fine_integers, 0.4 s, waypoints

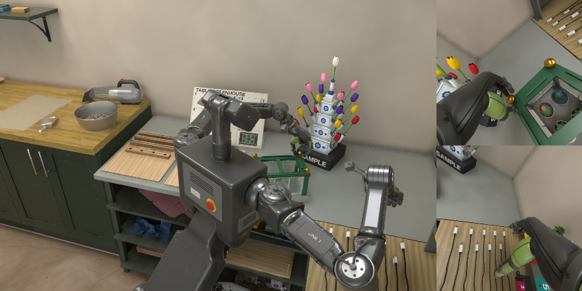R 333 -420 254, 0 0 -100, 100 0 0, 96, tips 15 -12 123, 21 106 124, 4 106 125, -13 107 122, -28 104 102. L 539 36 167, 0 0 -100, -63 78 0, 29, tips 15 -25 125, 24 -68 125, 6 -68 126, -10 -40 63, -21 -39 57. Base. Camera -652 -740 1065, 57 63 -53, 74 -67 -1
33313,-41950,25393,-22201,-22199,16,9600,1495,-1206,12306,2111,10566,12423,395,10633,12532,-1254,10669,12162,-2815,10436,10223,53866,3566,16703,-10496,29545,42,2851,1455,-2487,12474,2401,-6828,12534,583,-6849,12568,-999,-4048,6307,-2140,-3883,5697,0,0,0

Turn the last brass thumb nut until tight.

33326,-41912,25401,-22201,-22206,24,9600,1492,-1200,12307,2112,10562,12425,393,10631,12533,-1256,10666,12164,-2816,10434,10224,53871,3547,16651,-20640,23653,26,2884,1512,-2488,12480,2408,-6826,12542,581,-6859,12565,-999,-4041,6498,-2105,-3890,5886,0,-6,1
